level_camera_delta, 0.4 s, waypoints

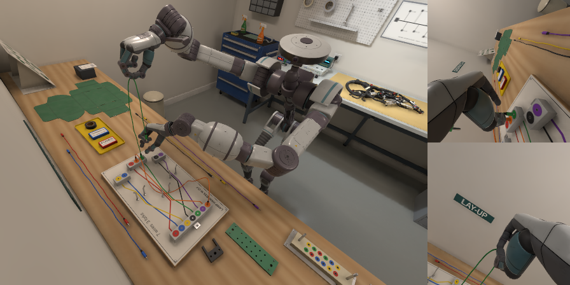R -254 316 646, -29 91 -30, -62 -42 -67, 0, tips 24 50 134, 28 64 135, 9 55 78. L -256 669 665, -52 78 -36, 72 16 -68, 10, tips 21 -37 153, 23 -80 155, 9 -54 93. Base. Camera 777, 7 67 74, 99 -11 0

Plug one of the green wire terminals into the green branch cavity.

R500500500500500500501t504521486i505480486m500500500 L508482509491500491501t500500500i500500500m500500500 B500500500
